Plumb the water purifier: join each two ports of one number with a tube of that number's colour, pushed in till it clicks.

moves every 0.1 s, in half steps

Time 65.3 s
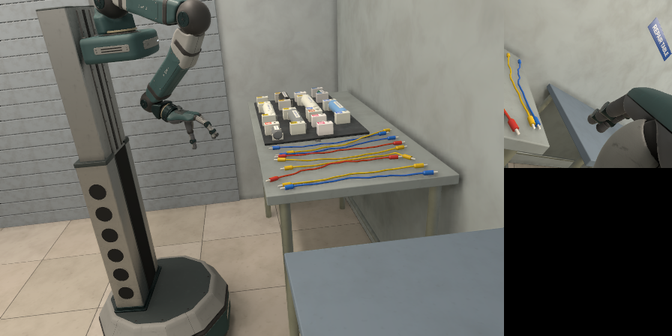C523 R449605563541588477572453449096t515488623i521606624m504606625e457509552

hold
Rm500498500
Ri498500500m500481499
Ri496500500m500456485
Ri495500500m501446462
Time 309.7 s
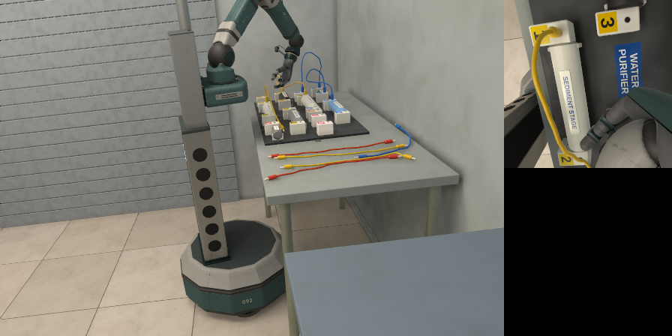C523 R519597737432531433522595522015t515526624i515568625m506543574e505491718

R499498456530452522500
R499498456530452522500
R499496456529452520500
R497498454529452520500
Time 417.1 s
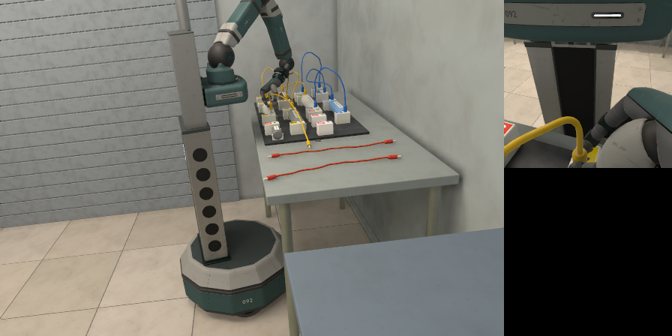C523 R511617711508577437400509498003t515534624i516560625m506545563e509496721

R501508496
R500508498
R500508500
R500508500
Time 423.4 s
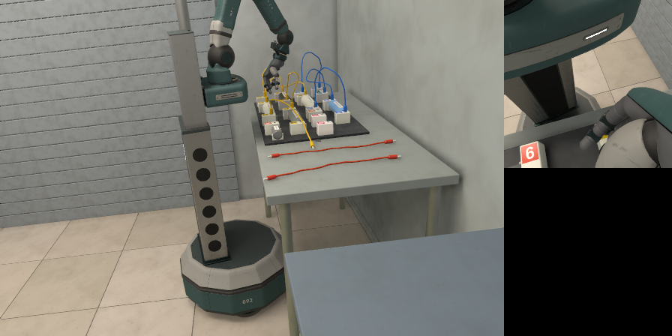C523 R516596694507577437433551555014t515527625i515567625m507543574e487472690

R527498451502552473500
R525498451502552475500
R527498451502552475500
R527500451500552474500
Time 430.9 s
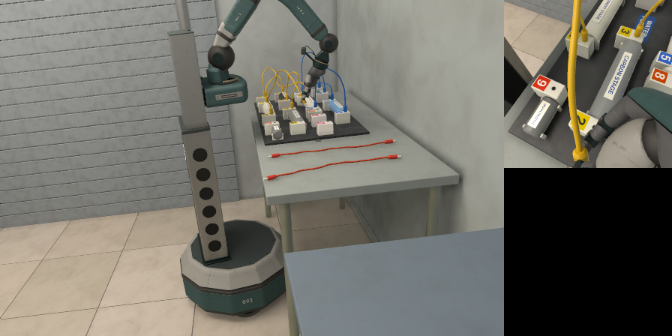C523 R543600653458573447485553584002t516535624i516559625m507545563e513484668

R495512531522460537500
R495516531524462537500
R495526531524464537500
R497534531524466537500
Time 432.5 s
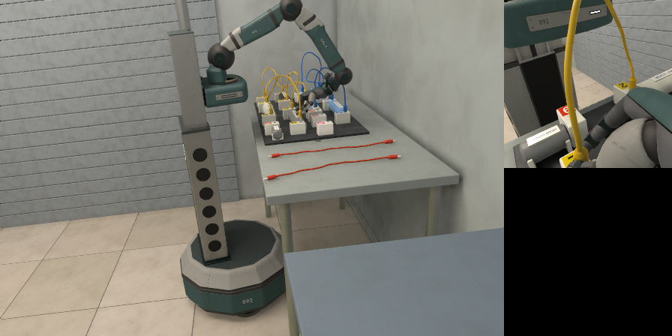C523 R541618666448568448431502572003t516535624i516559625m507545563e538513675

R500508502
R500508502
R500508500500500500500
R498510500
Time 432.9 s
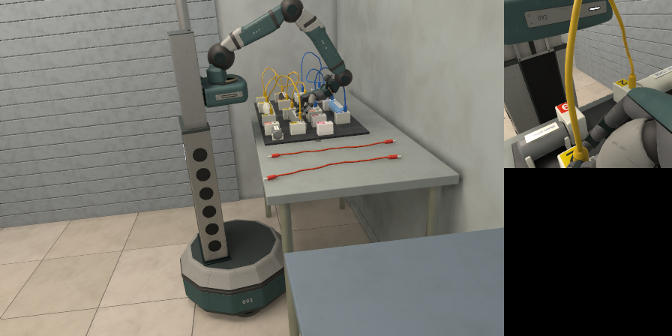C523 R541620666448568448431502572003t516535624i516559625m507545563e538514675

R498512498
hold
Rt499509498i501491497
R500502500t499510497i502490496
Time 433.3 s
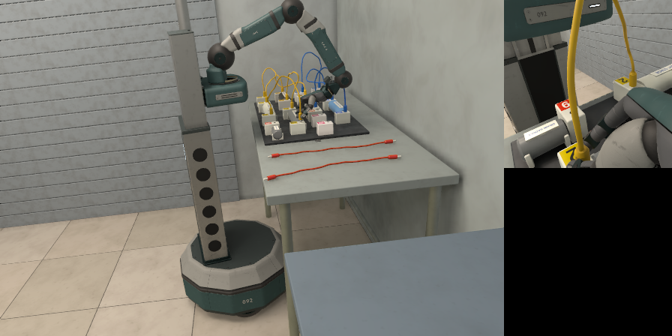C523 R541621666448568448431502572001t517535624i516558625m507545563e539515675

Rt499512496i502488496
Rt500514495i502487495
R500502500502498502500t500518493i503482493
R502504498507496505500t501527488i505473487m500500501
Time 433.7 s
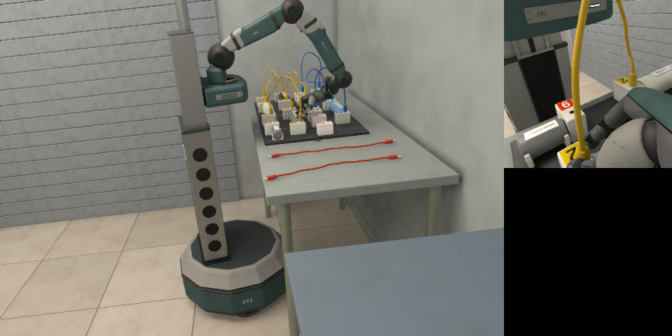C523 R541621666448568448430502572000t516536624i516558625m507545563e539515675

R501508496509496509500t502529486i506471485
R501512496
R500514498t502528487
R500514500m500500499
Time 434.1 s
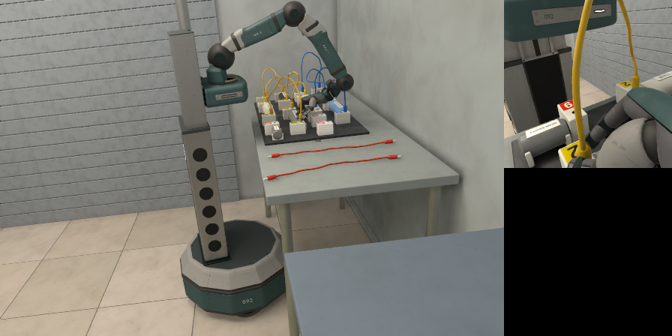C523 R541623665446568450429496571000t516538623i516557625m507545563e540518674

R500518500
R502520500
R502520500
hold
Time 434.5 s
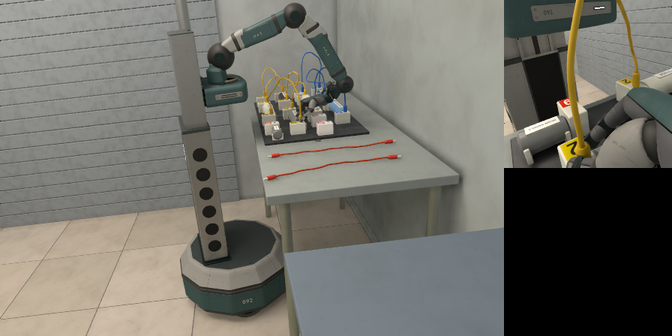C523 R541625665446568450429496571000t518538623i516557625m507545563e541520674

hold
hold
R502504502
R502496500
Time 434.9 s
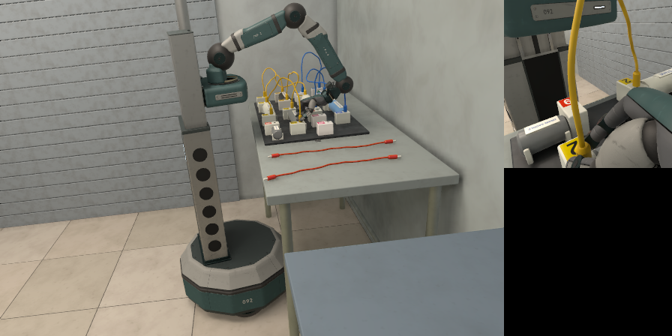C523 R541625665446568450429496570000t518538623i516557625m507545563e541520674

R502496500
Rt501522491i504478490
Rt501507498i501492498
Rt501499500i500501500
Rt501497500i500503500
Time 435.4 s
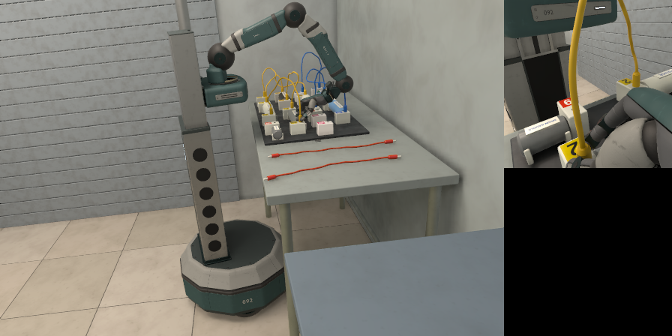C523 R541624665446568450429496571001t518536624i516559625m507545562e541519674

Rt501495500i500504500
Rt499490500i500508500m500499505
Rt498492501i499508500m500499504
Ri499504500m500499507
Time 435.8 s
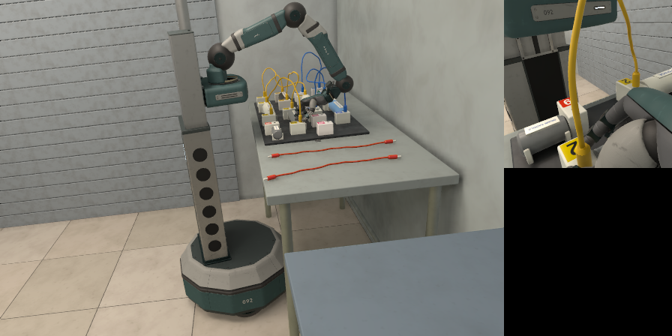C523 R541624665446568450429496571013t517527624i515568625m507544567e541519674

Rt498498500m499500506
Rm499500506
Rm500501503
Rm500500502
Rm500500502
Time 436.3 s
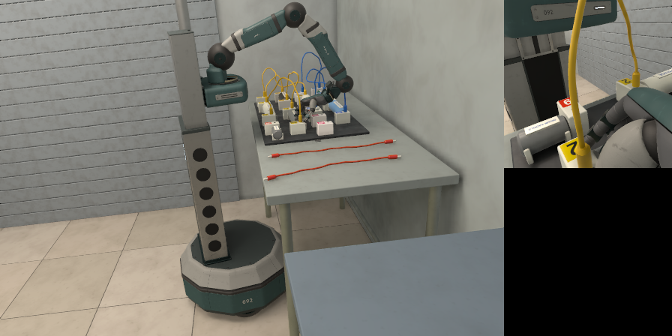C523 R541624665446568450429496571014t516526624i515568625m506543574e541519674

hold
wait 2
R512484514500496500500
R527462528500490500500
R537430539500488500500
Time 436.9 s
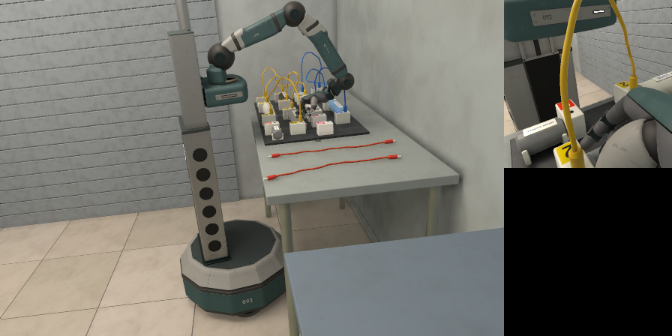C523 R544621668448568448427496568014t516526624i515568625m506543574e540518677

R541404540500488500500
R550394536493494495500
R557404529486502488500
R551436504476518479500t500504499i501496499m500500499
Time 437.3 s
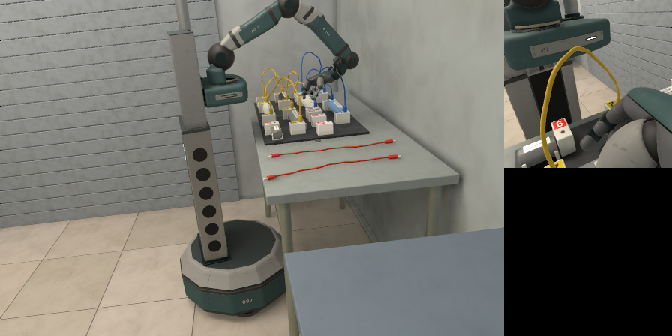C523 R554601675454567443424502565014t515526624i515568625m506543574e535509683

R541468477470532475500t500499500i500499500m500501500
R532490460467540473500t500503500i500497500m500500499
R529498457467542473500t500506499i500494499m500500497
R528500457469544473500t500499500i500501500m500500501
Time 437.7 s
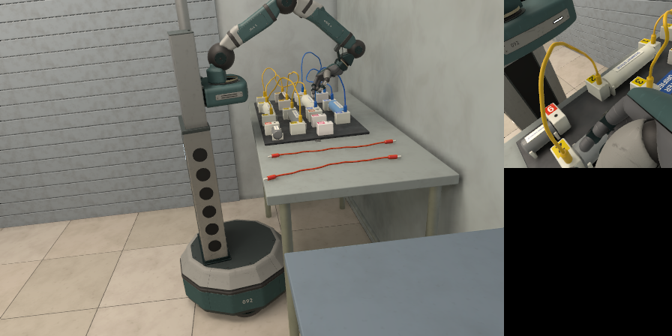C523 R561597669450563440445531578009t516530624i516564625m506543573e533505677

R525500455469546473500
R525500455472546474500m500500502
R525500455474546474500t500498501
R527500455474546476500
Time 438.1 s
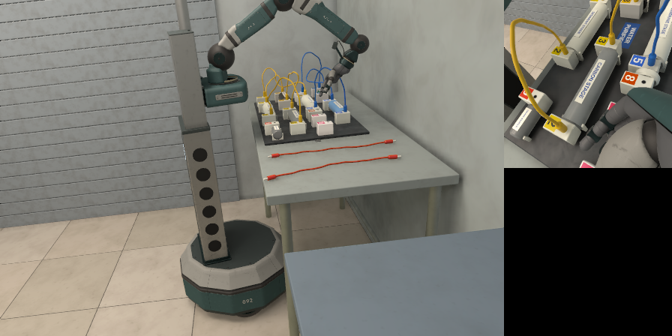C523 R566597659443561445480555581014t515527624i516567625m506543574e531502671

R525500455474548476500
R527500455476550476500
R525498455478550475500
R525498455478550477500
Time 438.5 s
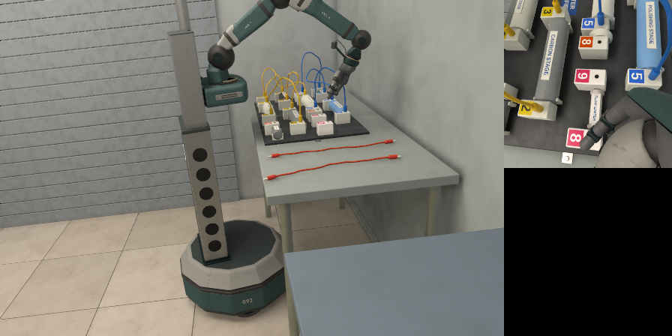C523 R571597650435562456518568571014t515526625i516567625m506543574e528499665

R525498453480550477500
R525498453480552477500
R523498454482552477500
R523498454484552476500
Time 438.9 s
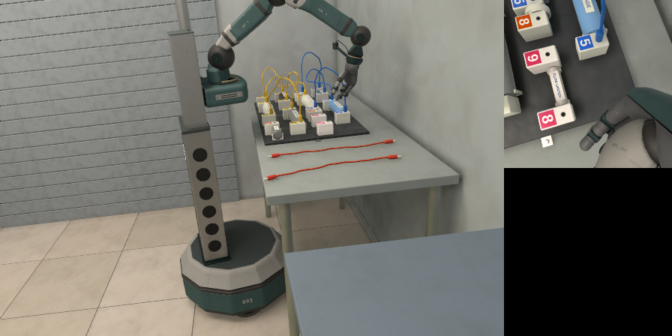C523 R576597641432568472552571548014t515526625i516567625m506543574e525497659

R523498454484552476500
R523498454486552476500
R521496454488552476500
R521496452490552473500
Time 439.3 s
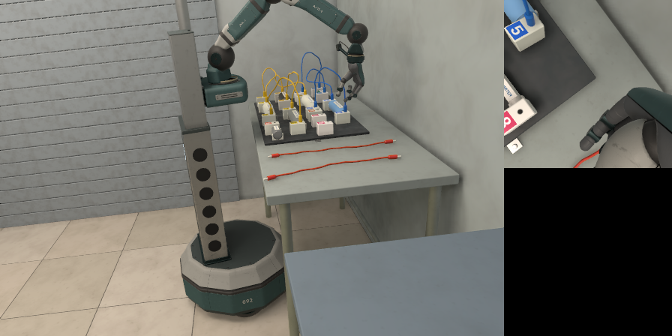C523 R581597632437577490575564517014t515526625i516567625m506543574e521494655

R521498452490554473500
R521498452492554473500
R521496452494552473500
R519498452496552472500
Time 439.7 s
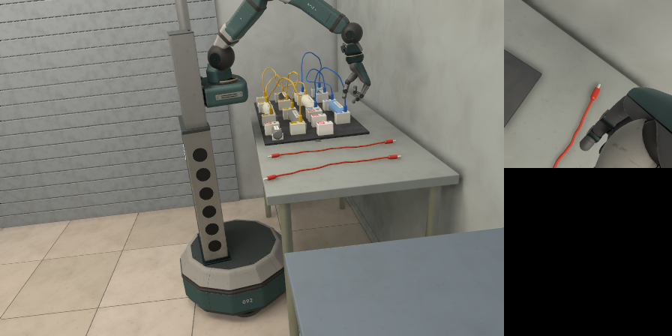C523 R586597623452587506586548482014t515526625i516567625m506543574e516491652

R517498453495552470500
R517502453497552468500
R517504453499550468500
R519506452501550467500
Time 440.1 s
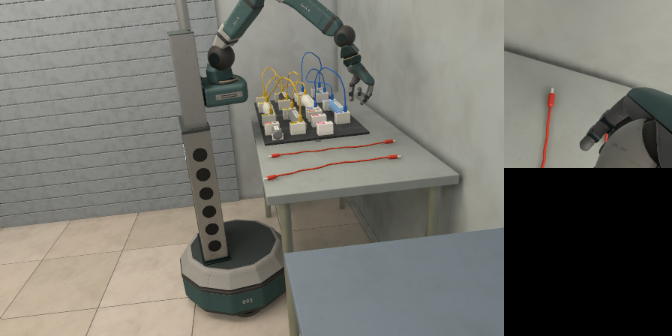C523 R591597614477595518581530450014t515526625i516567625m506543574e513489650

R516510451501548465500
R516518451502548465500
R517522453504548463500
R517530453506546461500
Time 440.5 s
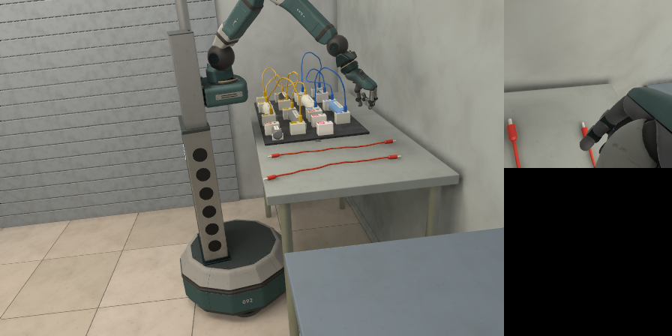C523 R596600605508597523564513424014t515526625i516567625m506543574e512490647

R515536453506544461500
R514546451507544458500
R516556451509542458500
R517570453511540456500
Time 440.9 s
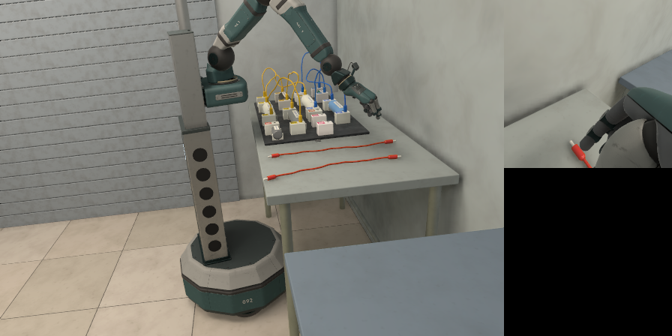C523 R601609595542588521540503408014t515526625i516567625m506543574e516496641

R517582453511536456500
R517588455511534456500
R517588457511530458500
R514582461510526460500
